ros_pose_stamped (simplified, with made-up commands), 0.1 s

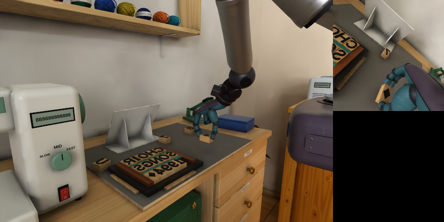R 451 -74 832, 0 0 -100, 100 -1 0, 37, tips 15 19 124, 23 72 126, 6 72 125, -10 41 57, -22 41 51. Base. Camera 63 521 1062, 69 -70 -20, -72 -70 -1
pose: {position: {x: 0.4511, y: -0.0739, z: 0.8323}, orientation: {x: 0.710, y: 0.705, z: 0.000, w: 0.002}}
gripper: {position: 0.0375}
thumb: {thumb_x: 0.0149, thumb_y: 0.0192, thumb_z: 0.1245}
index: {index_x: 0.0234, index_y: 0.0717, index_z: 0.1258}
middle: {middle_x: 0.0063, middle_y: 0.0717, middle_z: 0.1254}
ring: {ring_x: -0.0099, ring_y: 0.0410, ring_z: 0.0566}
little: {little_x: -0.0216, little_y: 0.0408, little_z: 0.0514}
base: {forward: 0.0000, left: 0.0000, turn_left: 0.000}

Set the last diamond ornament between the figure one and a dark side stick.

pose: {position: {x: 0.4393, y: -0.0076, z: 0.8317}, orientation: {x: 0.709, y: 0.705, z: 0.000, w: 0.000}}
gripper: {position: 0.0230}
thumb: {thumb_x: 0.0159, thumb_y: 0.0319, thumb_z: 0.1225}
index: {index_x: 0.0232, index_y: 0.0655, index_z: 0.1246}
middle: {middle_x: 0.0061, middle_y: 0.0666, middle_z: 0.1240}
ring: {ring_x: -0.0100, ring_y: 0.0420, ring_z: 0.0559}
little: {little_x: -0.0215, little_y: 0.0418, little_z: 0.0505}
base: {forward: 0.0000, left: -0.0002, turn_left: 0.000}
